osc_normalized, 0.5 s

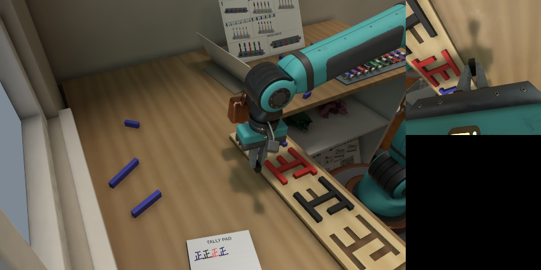R 348 504 90, 0 0 -100, 51 86 0, 13. Base. Camera 92 987 644, 51 -56 -66, -74 -67 -1

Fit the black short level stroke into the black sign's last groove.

[-0.637, -0.276, -0.081, -0.005, -0.007, 0.188, 1.00, 0.000, 0.000, 0.000]
